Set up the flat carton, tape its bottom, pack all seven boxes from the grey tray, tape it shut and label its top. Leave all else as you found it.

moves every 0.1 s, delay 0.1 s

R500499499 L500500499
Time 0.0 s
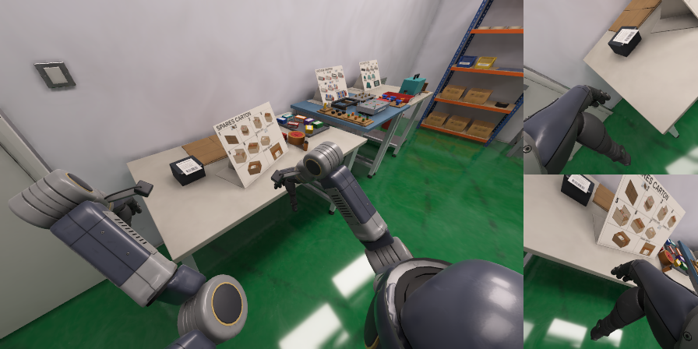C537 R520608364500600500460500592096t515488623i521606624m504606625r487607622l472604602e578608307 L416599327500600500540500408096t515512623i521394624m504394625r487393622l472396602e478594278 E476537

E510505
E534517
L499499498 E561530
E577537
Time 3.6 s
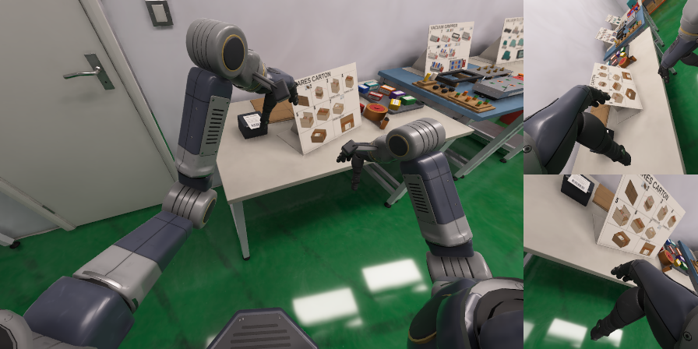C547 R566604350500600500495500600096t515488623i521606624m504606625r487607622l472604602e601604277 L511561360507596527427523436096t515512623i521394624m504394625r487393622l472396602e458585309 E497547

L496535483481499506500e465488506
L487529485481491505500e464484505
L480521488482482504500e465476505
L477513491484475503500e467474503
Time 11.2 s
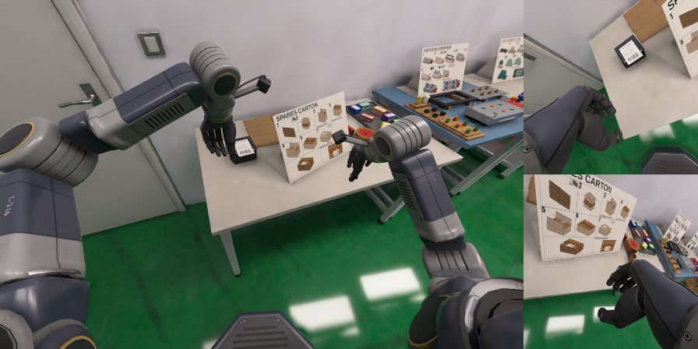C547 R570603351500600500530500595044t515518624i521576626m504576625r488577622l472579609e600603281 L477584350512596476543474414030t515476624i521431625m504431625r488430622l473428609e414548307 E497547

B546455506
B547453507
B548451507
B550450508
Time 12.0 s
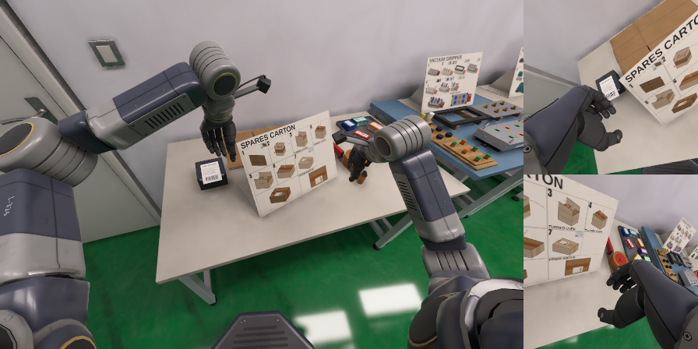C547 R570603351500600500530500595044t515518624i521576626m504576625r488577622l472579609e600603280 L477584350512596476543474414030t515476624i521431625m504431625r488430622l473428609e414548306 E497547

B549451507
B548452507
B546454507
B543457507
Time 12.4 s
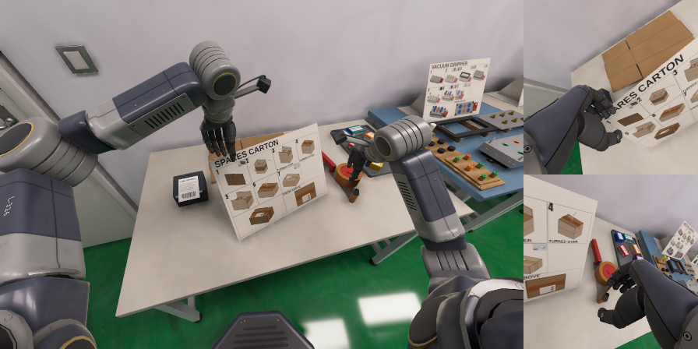C547 R570603350500600500530500595044t515518624i521576626m504576625r488577622l472579609e600603280 L477584350512596476543474414030t515476624i521431625m504431625r488430622l473428609e414548306 E497547

B540460506
B537463505
B533466505
B529470504
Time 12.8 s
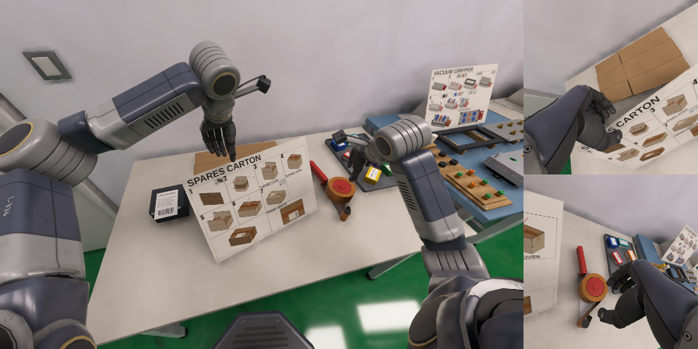C547 R570603350500600500530500595044t515518624i521576626m504576625r488577622l472579609e600603280 L477584349512596476543474414030t515476624i521431625m504431625r488430622l473428609e413548306 E497547

B526474504
B522478503
B517483503
B512488502
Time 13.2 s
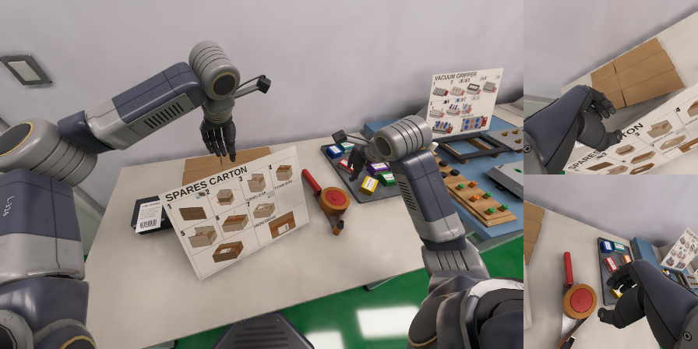C547 R570603350500600500530500595044t515518624i521576626m504576625r488577622l472579609e599603280 L477584349512596476543474414030t515476624i521431625m504431625r488430622l473428609e413548306 E497547

B507493501
hold
hold
hold
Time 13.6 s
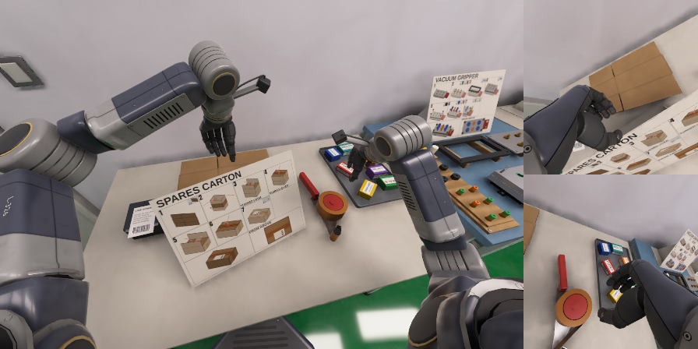C547 R570603350500600500530500595044t515518624i521576626m504576625r488577622l472579609e600603280 L477584349512596476543474414030t515476624i521431625m504431625r488430622l473428609e413548305 E497547

hold
hold
L496510490495502498500e490500495
L493520480490505496500e482497490
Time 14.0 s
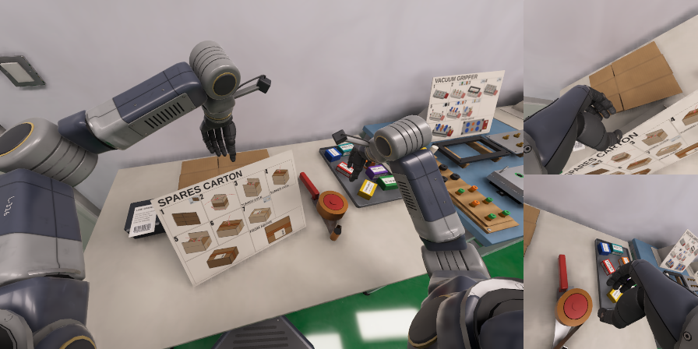C547 R570603351500600500530500595044t515518624i521576626m504576625r488577622l472579609e600603280 L477584350512596476543474414030t515476624i521431625m504431625r488430622l473428609e414548306 E497547

L495522480489505495500e486498492
L500519487491503495500e493506497
L504517491492501496500e499510501
L504515493494500498500
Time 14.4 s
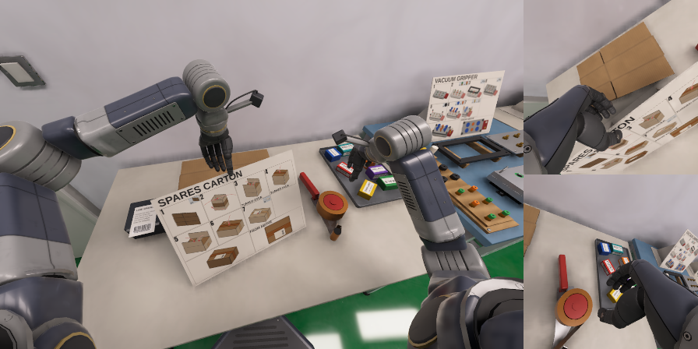C547 R570603351500600500530500595044t515518624i521576626m504576625r488577622l472579609e600603280 L476592342516591462535459416030t515476624i521431625m504431625r488430622l473428609e408548303 E497547

L502508495497500499500
hold
hold
hold
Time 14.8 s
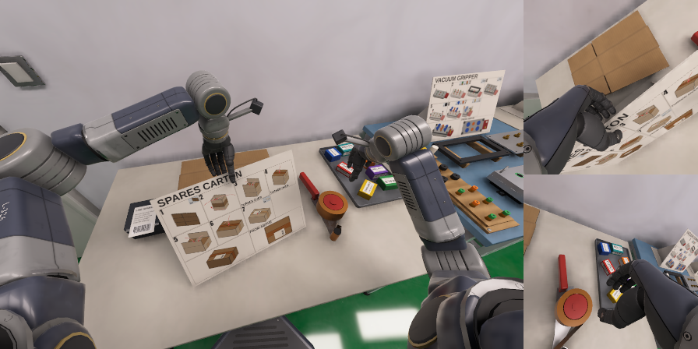C547 R570603350500600500530500595044t515518624i521576626m504576625r488577622l472579609e600603280 L477596340518588457534453419030t515476624i521431625m504431625r488430622l473428609e408551303 E497547

Lt500496500i500504500m500504500r500504500l500504500
Lt500495500i500505500m500505500r500505500l500505500
Lt500495500i500505500m500505500r500505500l500505500
Lt500495500i500505500m500505500r500505500l500505500
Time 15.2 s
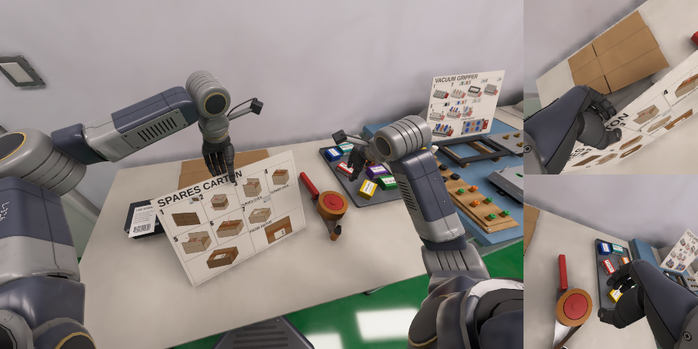C547 R570603350500600500530500595044t515518624i521576626m504576625r488577622l472579609e600603280 L477596340518588457534453419023t515472625i521435626m504435625r488434622l473432609e408551304 E497547

Lt500496500i500505500m500505500r500505500l500505500
L500500499t500496500i500506500m500505500r500505500l500505500
Lt500495500i500506500m500505500r500505500l500505500
Lt500495500i500506500m500505500r500505500l500505500
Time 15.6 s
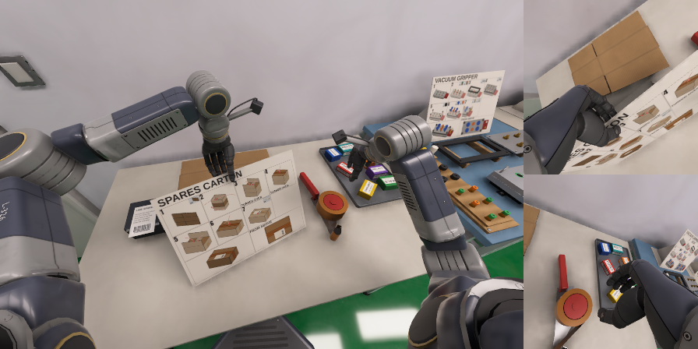C547 R570603351500600500530500595044t515518624i521576626m504576625r488577622l472579609e600603280 L477596340518588457534453419012t515467625i521441626m504441626r488440622l472439609e408551304 E497547

Lt500495500i500506500m500505500r500505500l500505500
Li500506500m500506500r500505500l500505500
L500499498500501500500t500498499i500502499m500501499r500507500l500507500
L502497495500505500500t500491497i500504498m500501499
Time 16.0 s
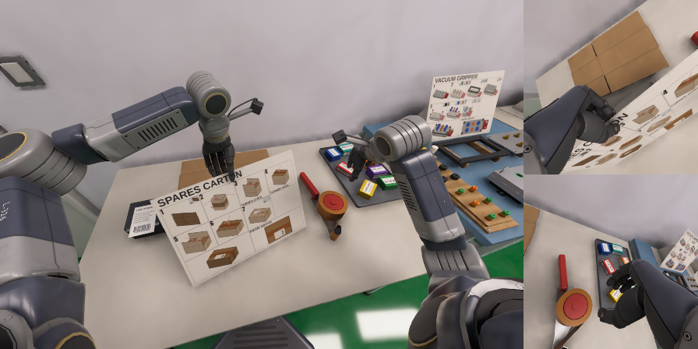C547 R570603351500600500530500595044t515518624i521576626m504576625r488577622l472579609e600603280 L477596340518588457534453419002t515463625i521447626m504447626r488446622l472445609e408551304 E497547

L504494490500508500500t502480491i499511494m500503497
L506491485501509500500t503469485i499515492m500507496
L506489482501509500500i498517491
L506486479502507500500i496520490m501506497r501506497l500501500e499491498
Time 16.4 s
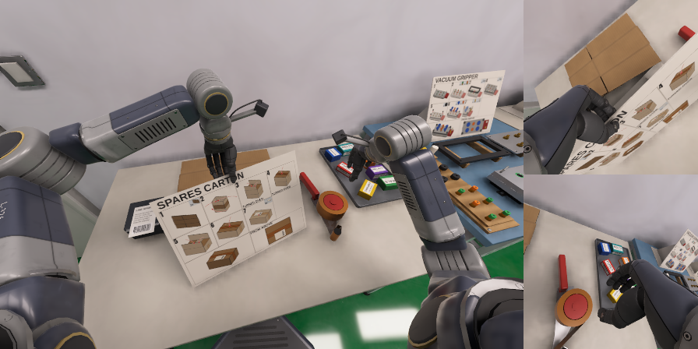C547 R570603350500600500530500595044t515518624i521576626m504576625r488577622l472579609e600603280 L479594336513589456525454415000t518459623i526446626m504448624r487450622l472449609e408550303 E497547

L505483478503506500500r501505498e497482495
L500477485504505501500t499472486e495475492
L493471495506503501500i495521490e494475490
L487466505508502501500e492480489
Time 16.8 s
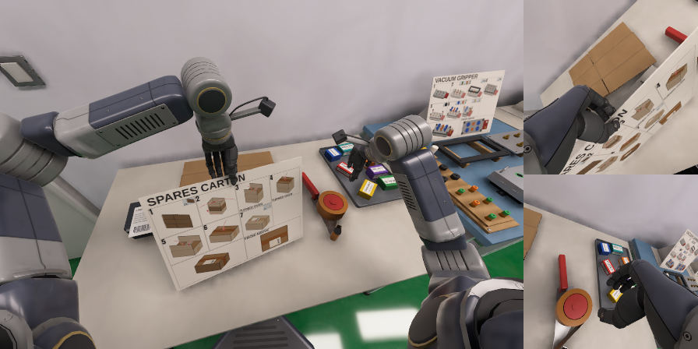C547 R570603350500600500530500595044t515518624i521576626m504576625r488577622l472579609e600603280 L480586329508591460518459411000t518459623i523446626m505449623r488453621l472450609e407543302 E497547

L482465511508502501500e492489491
L475466517506501501500e491498493
L469467521504501501500e491505495
L466468522503501501500e492506496
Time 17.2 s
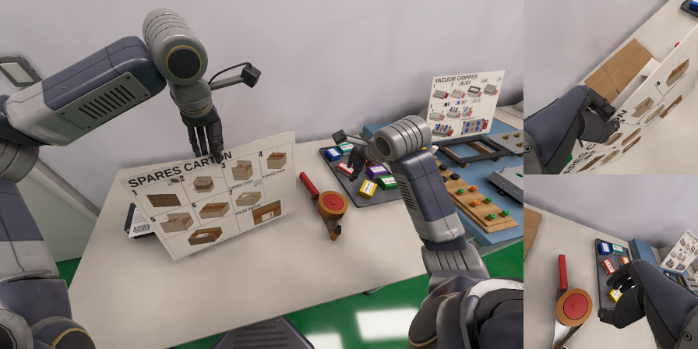C547 R570603351500600500530500595044t515518624i521576626m504576625r488577622l472579609e600603280 L471572336506595470517469406000t518459623i523446626m505449623r488453621l472450609e403537297 E497547

L464472520503501501500t499473487i497522489e492509497
L458482512e485510491
L451493503e477514484
L448498499
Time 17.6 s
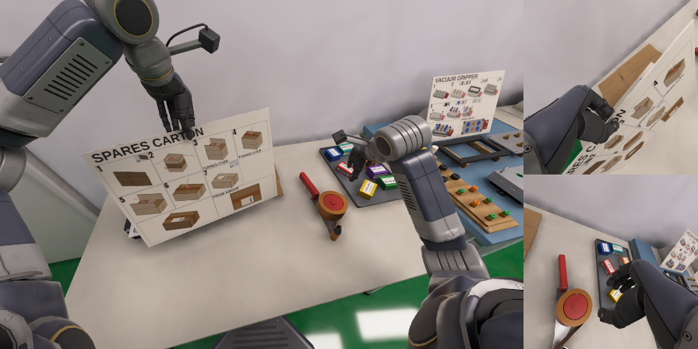C547 R570603350500600500530500595044t515518624i521576626m504576625r488577622l472579609e600603280 L454562343504596473516472405000t516459623i520446626m505449623r488453621l472450609e398541294 E497547

L448499499
L448498499
L449498499
L449498499
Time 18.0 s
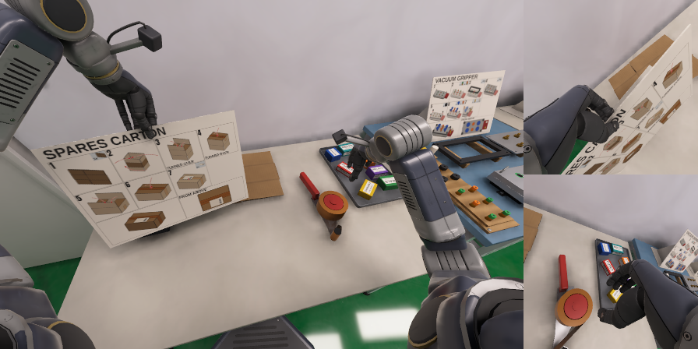C547 R570603350500600500530500595044t515518624i521576626m504576625r488577622l472579609e600603280 L431562343505596473516472405000t516459623i519446626m505449623r488453621l472450609e388546285 E497547

L449498499
L449498499e487501479
L449498499e489497480
L449498499e492498484
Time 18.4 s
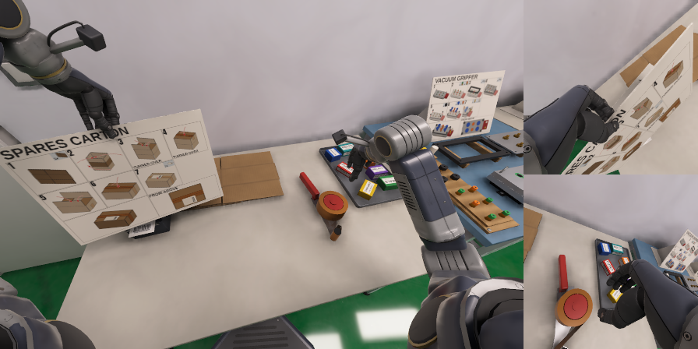C547 R570603351500600500530500595044t515518624i521576626m504576625r488577622l472579609e600603280 L409562343505596473516472405000t516459623i519446626m505449623r488453621l472450609e382549276 E497547

L453498499e494499487
L471498499
L491498499
hold
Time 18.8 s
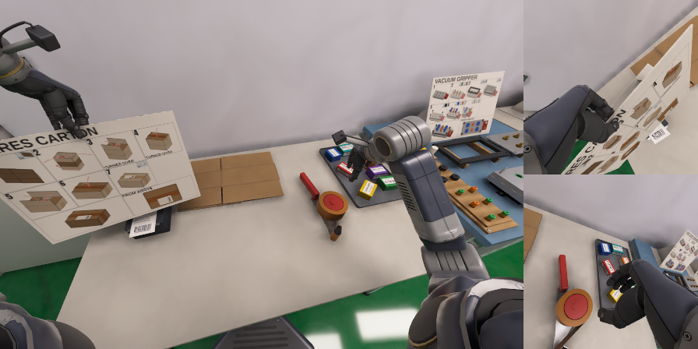C547 R570603351500600500530500595044t515518624i521576626m504576625r488577622l472579609e601603280 L392562343505596472516472405000t516459623i519446626m505449623r488454621l472450609e379549270 E497547

hold
Lt500474487r500501499
hold
L502498499
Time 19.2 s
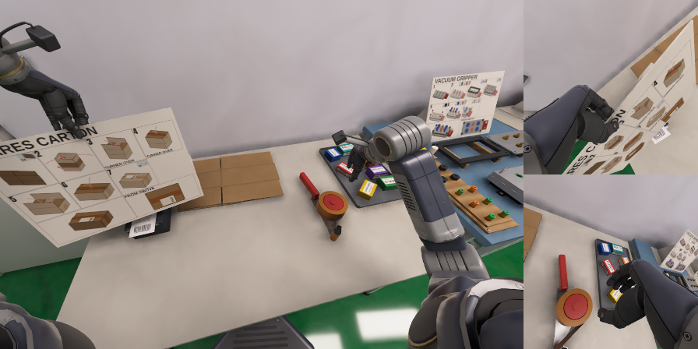C547 R570603351500600500530500595044t515518624i521576626m504576625r488577622l472579609e600603280 L392562343504596473516472405000t516459623i519446626m505449623r488453621l472450609e378549270 E497547

hold
L502498499
hold
hold
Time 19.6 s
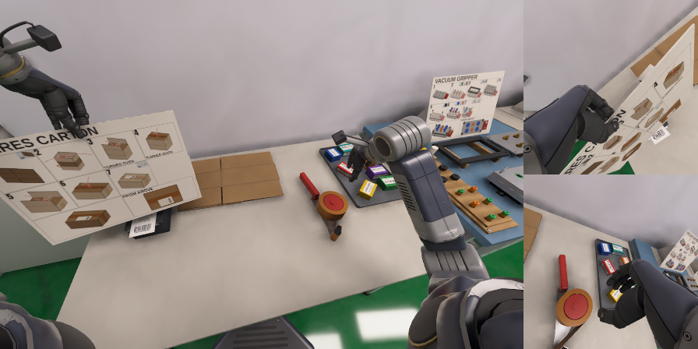C547 R570603351500600500530500595044t515518624i521576626m504576625r488577622l472579609e600603280 L393562343504596473516472405000t516459623i519446626m505449623r488453621l472450609e379549270 E497547

R495505505502507502500
R490511512503514503500
R488514515504517504500
R488514515504517504500
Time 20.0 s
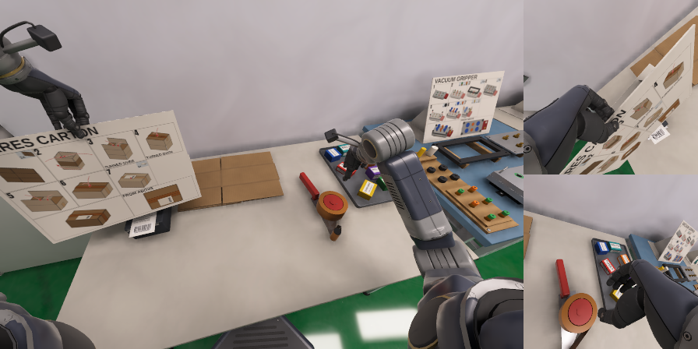C547 R567606354497600503543498590044t515518624i521576626m504576625r488577622l472579609e598605282 L393562344504596473516472405000t516459623i519446626m505449623r488453621l472450609e379549270 E497547

R488514515504517504500 Lt499474488i500523489r500501500
R488514515504517504500
R488514514504517504500
R488513514504517504500e486502512
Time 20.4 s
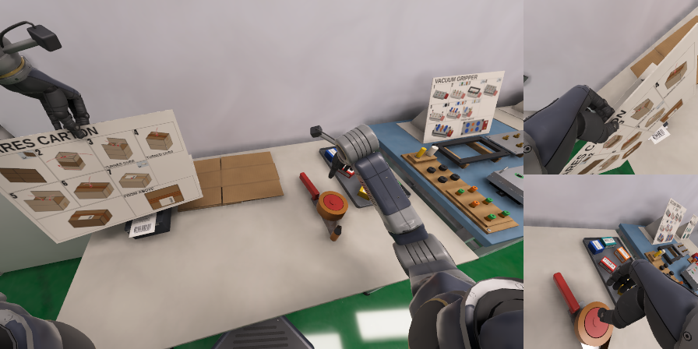C547 R561613362493599510565497576044t515518624i521576626m504576625r488577622l472579609e591607286 L393562343504596473516472405000t516459624i520446626m505449624r487452621l472450609e379549270 E497547

R489513515504517504500 Li499521489r501503499
R489513515504516504500
R488514514504516504500
R488514514504517504500
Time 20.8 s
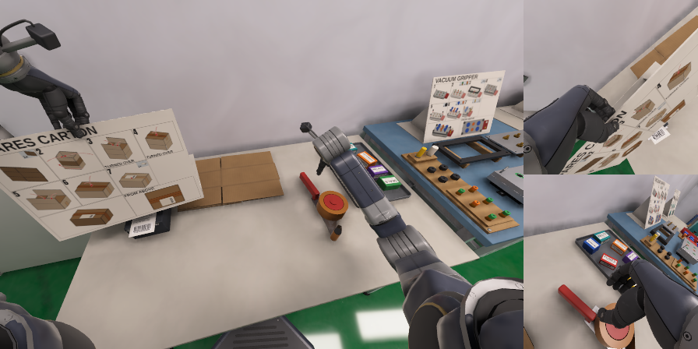C547 R556618369490598518582498557044t515518624i521576626m504576625r488577622l472579609e584608291 L393561343504596473516472405000t516460624i521447626m505449624r488452622l472450609e379548270 E497547

R488514515504517504500
R489512514504516504500
R494507508502510502500
hold
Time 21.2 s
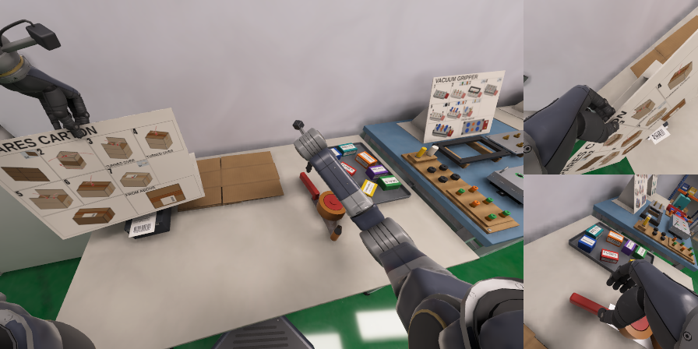C547 R551624375490596525593500536044t515518624i521576626m504576625r488577622l472579609e575608296 L393561343504596473516472405000t516460624i521447625m505449624r488452622l472450609e379548270 E497547

hold
Li498520490r501504498
R501500498
hold
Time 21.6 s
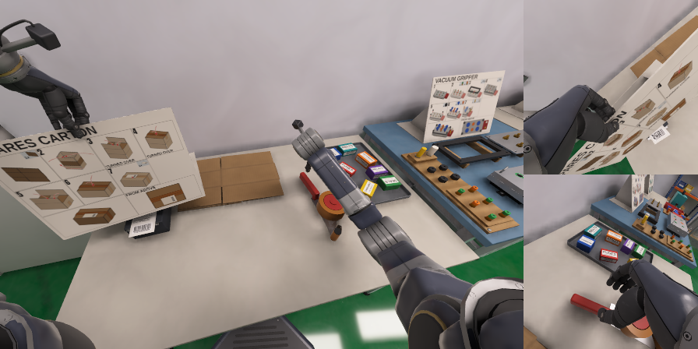C547 R551624376491596525594500535044t515518624i521576626m504576625r488577622l472579609e574608297 L393561343504596473516472405000t516460624i521447626m505449624r488452622l472450609e379548270 E497547

R501510499
R501527500e501509491
R502538500e501512487
R502540499501499500500e499513486
